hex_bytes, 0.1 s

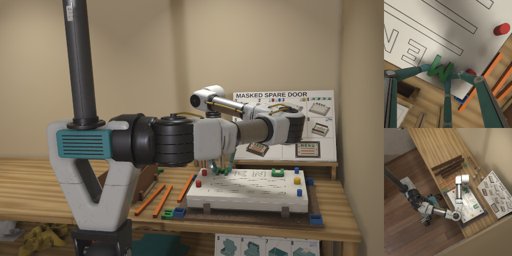R 63 522 1372, 0 100 -1, -98 0 22, 28, tips 0 -52 199, 4 2 200, -4 1 200. Base. Camera 609, -2 25 97, 100 6 0

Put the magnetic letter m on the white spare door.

800800800800800800CAA8007F1801800800800800800800800800800
